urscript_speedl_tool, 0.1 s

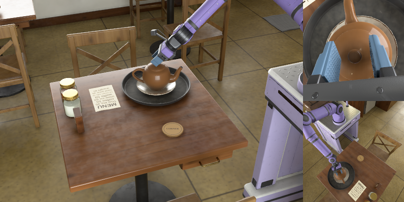R 2 888 1555, -67 74 8, 11 0 99, 44. Camera 1798, -1 59 81, 100 2 0

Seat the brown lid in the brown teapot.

speedl(in_tool([0.011, 0.001, -0.025, 0.00, 0.00, 0.00]), a=5)
rq_move(136)
